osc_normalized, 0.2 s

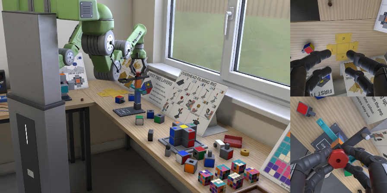R 600 -23 255, 1 0 -100, 47 -88 0, 21, tips 18 -19 147, 18 18 147, -18 18 147, -18 -18 147. L 565 328 309, 33 9 -94, 42 88 23, 26, tips 19 21 146, 18 -21 146, -18 -21 147, -18 21 146. Base. Camera -825 -1107 680, 77 56 -31, 59 -81 3

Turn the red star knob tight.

[0.005, 0.000, -0.001, 0.012, 0.005, -0.363, 0.96, 0.000, 0.056, -0.036, 0.000, -0.107, -0.055, 0.000, -0.094, -0.050, 0.000, 0.100, -0.050, 0.000, 0.000, 0.000, 0.000, 0.000, 0.000, 0.58, 0.000, 0.000, 0.000, 0.000, 0.000, 0.000, 0.000, 0.000, 0.000, 0.000, 0.000, 0.000, 0.000, 0.000, 0.000]
